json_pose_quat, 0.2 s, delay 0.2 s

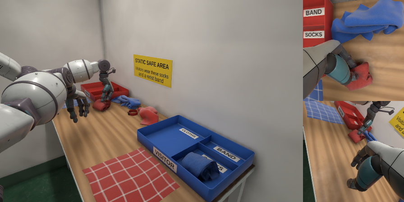R 512 -54 101, 0 1 -100, 70 71 1, 42, tips 21 26 153, 30 89 155, 6 89 155. L 733 210 52, -55 -38 -74, -61 -43 67, 6, tips 21 -43 153, 30 -68 156, 6 -71 154. Base. Camera 382 -884 477, 54 76 -36, 82 -57 1
{"right": {"position": [0.512, -0.054, 0.101], "rotation": [0.000, -0.380, -0.925, -0.003], "gripper": 0.042, "thumb": [0.021, 0.026, 0.153], "index": [0.030, 0.089, 0.155], "middle": [0.006, 0.089, 0.155]}, "left": {"position": [0.733, 0.210, 0.052], "rotation": [0.318, 0.829, -0.430, -0.166], "gripper": 0.006, "thumb": [0.021, -0.043, 0.153], "index": [0.030, -0.068, 0.156], "middle": [0.006, -0.071, 0.154]}, "base": [0.000, 0.000, 0.000]}

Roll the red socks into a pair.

{"right": {"index": [0.030, 0.090, 0.155], "middle": [0.006, 0.089, 0.154]}, "left": {"position": [0.740, 0.215, 0.053], "gripper": 0.033, "thumb": [0.021, -0.031, 0.153], "index": [0.030, -0.084, 0.154], "middle": [0.006, -0.084, 0.155]}}
